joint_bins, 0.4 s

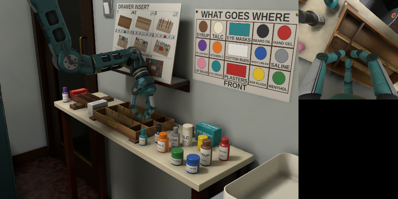R joints -4 9 86 -41 -87 -102, 445 -51 887, -1 -4 -100, -27 96 -4, 17, tips 0 -18 152, 14 8 152, -14 8 152. Torso joints 826. Base. Camera -54 -1131 1335, 41 86 -31, 90 -44 -1

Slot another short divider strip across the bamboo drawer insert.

92 107 161 132 125 113 36 128 128 128 127 127 128 128 128 128 128 128 128 128
